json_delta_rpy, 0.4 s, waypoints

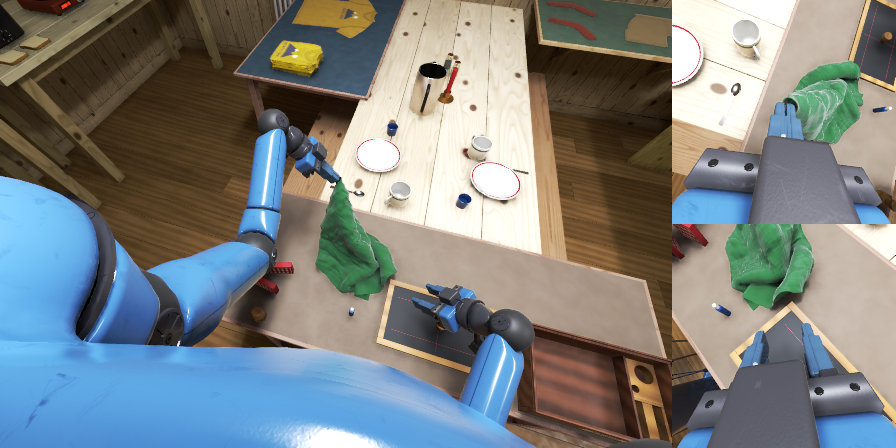R 371 -134 142, 36 57 -74, 85 -53 0, 45. L 610 188 228, 11 -63 -77, -98 -19 1, 1. Base. Camera 95 20 867, 49 15 -86, 29 -96 0

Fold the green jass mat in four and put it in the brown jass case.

{"right": {"position": {"x": -0.1, "y": -0.2, "z": 0.0}}, "left": {"position": {"x": 2.0, "y": 1.0, "z": 7.3}, "rotation": {"roll": -1.6, "pitch": -1.2, "yaw": -2.7}, "grip": 0.00}}
